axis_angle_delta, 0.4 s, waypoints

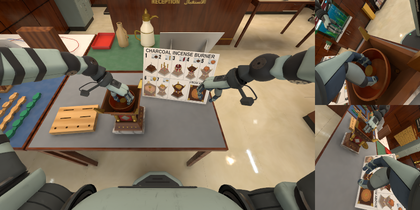R 427 -191 269, -1 -1 -100, 50 86 -1, 26, tips 13 20 104, 20 58 105, 6 58 105, -8 34 55. L 465 159 195, 1 1 -100, 15 99 1, 35, tips 12 -14 104, 20 -62 105, 5 -62 105, -8 -34 52. Base. Head 0 55. Camera 126 1 658, 57 0 -82, 0 -100 0

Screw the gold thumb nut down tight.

right position: 0.0 0.0 0.0; gripper: 2.6; thumb: 0.0 0.0 0.0; index: 0.0 0.0 0.0; middle: 0.0 0.0 0.0; ring: 0.0 0.0 0.0
left position: 0.2 0.3 0.0; rotation: 0.00 0.00 1.00 55.3; gripper: 3.5; thumb: 0.1 -0.1 0.1; index: -0.1 -0.1 0.0; middle: 0.0 0.0 0.0; ring: 0.0 0.0 0.3
base: 0.0 0.0 0.0
head: -0.1 0.0
